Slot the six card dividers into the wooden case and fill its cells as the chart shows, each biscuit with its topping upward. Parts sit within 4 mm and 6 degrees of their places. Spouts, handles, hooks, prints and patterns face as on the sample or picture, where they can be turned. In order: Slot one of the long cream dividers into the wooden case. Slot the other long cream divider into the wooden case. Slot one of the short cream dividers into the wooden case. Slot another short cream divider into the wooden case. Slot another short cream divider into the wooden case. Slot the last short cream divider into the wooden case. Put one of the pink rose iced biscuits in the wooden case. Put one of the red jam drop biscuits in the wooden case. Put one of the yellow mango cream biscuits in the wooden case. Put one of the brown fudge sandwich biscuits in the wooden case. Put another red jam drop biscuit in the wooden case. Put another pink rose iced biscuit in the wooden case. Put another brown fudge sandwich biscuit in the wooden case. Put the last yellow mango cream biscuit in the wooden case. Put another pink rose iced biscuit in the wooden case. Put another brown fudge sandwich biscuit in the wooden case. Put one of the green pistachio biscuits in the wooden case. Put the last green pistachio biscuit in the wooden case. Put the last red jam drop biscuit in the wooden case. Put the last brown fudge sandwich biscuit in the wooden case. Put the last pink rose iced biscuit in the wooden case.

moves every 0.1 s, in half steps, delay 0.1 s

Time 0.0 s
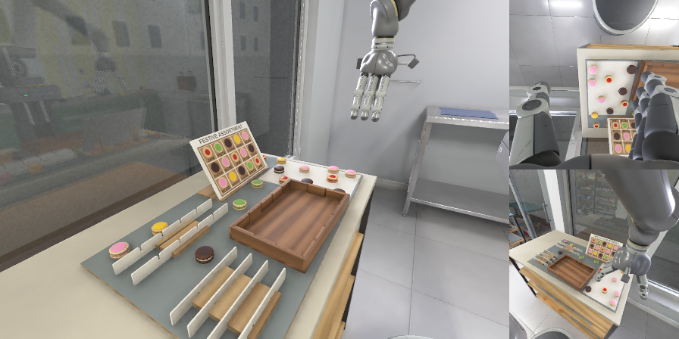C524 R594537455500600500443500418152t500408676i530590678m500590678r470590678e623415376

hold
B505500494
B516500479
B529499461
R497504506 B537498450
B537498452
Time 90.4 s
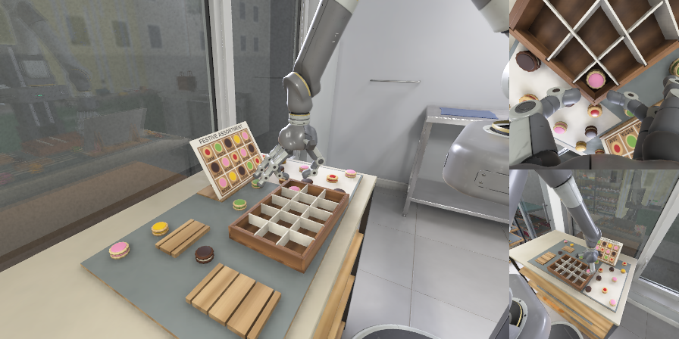C524 R531583430500600500401500484042t500466658i530621660m500531660r470622660e565435381

R525484597497512500500
R527494604497512500500i500501499e501522557
R527498604497512500500e496528555
R527500604497512500500i500502498
R527500604500512500500i500503497
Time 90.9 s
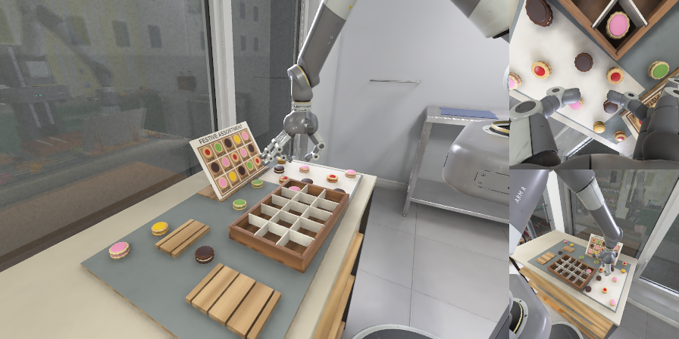C524 R539581457500600497400500495042t500466658i530622659m500532660r470624657e566441396

R528502606500512500500
R527500604499510501500
R527500604499510501500
R525500606499512501500
R514500603497512500500e504558559
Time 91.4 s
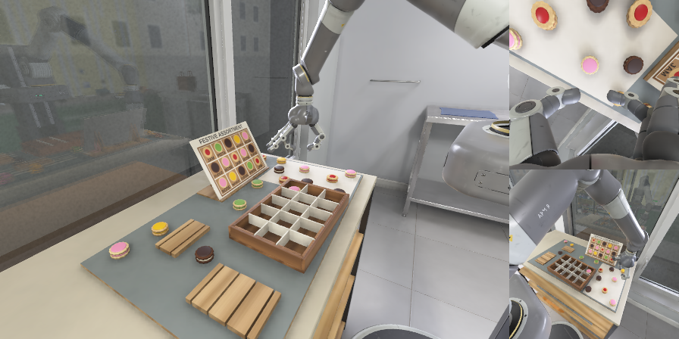C524 R546581486500600495400500506042t500466658i530622659m500532660r470624657e568452415

R498500599500512500500
R467502582500510500500
R437502562500510500500
R413502532499512501500
R397502508500512503500
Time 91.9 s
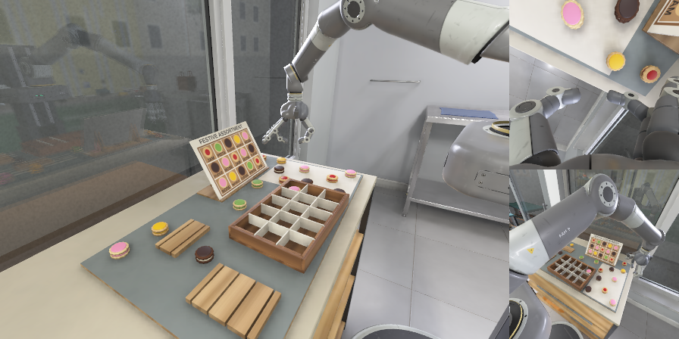C524 R535581506499600492401501517042t500466658i530622659m500532660r470624657e566471427

R391504494500510503500
R395510490499510501500
R411522491499510501500
R429532492
R458532495501502501500
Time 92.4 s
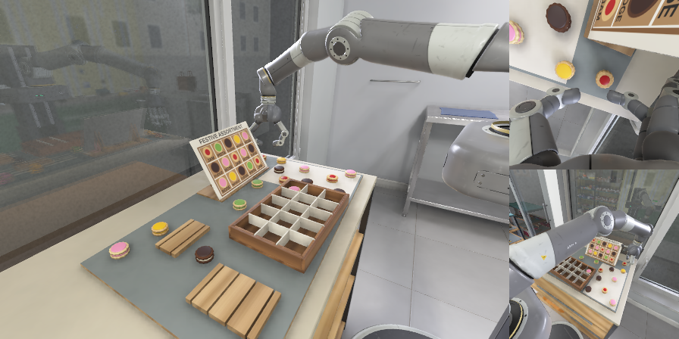C524 R509586504499600491403501525042t500466658i530622659m500532660r470624657e561492429

R482528499
R494514503500502503500
R499504501
hold
hold
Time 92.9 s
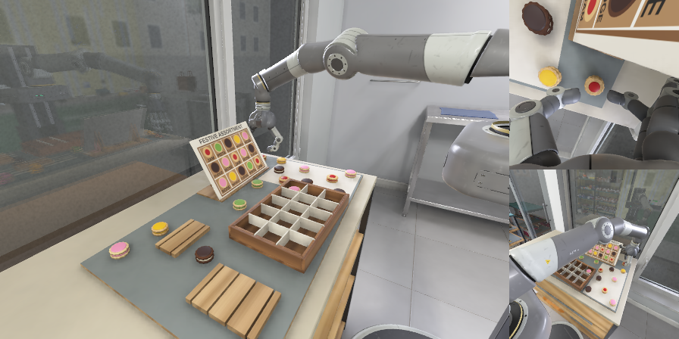C524 R507590504498600491404500526042t500466658i530622659m500532660r470624657e561496430

R500500500
R500502500
R500508500
R499518499500498500500
R497522500
R499522501
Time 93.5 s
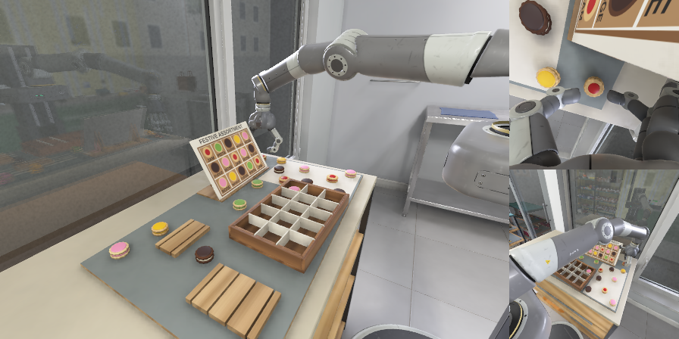C524 R506592504498600491403500525042t500466658i530622659m500532660r470624657e561499430

R500518500
R500514500
hold
hold
hold
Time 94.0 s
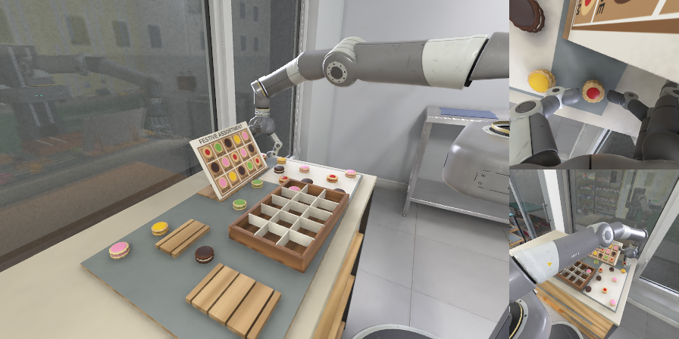C524 R506596504498600491403500525042t500466658i530622659m500532660r470624657e561502431

Rt500505500i500503497m500496500
Rt500506500m500495500
Rm500495500
Rt500501500i500502498m500498499
Rt500501500i500503497m500498500
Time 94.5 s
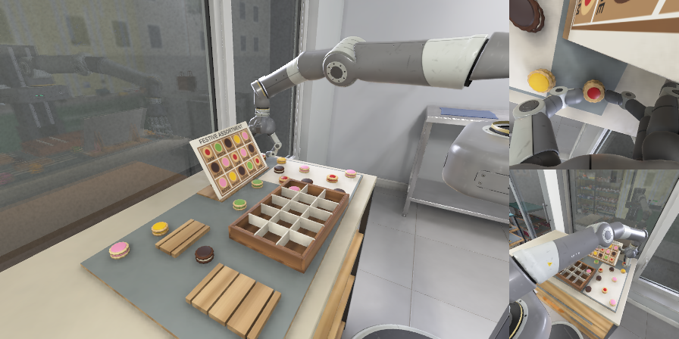C524 R506596504498600491403500525033t500471658i530621660m500527660r470624657e561501431

Rt500499500i500503497m500497499
Rt500502499i500501499m500494498r500497503
Rt500504498i500496503m500491497r500493506
Ri500493505m500493497r500493506
Ri500493505r500492506
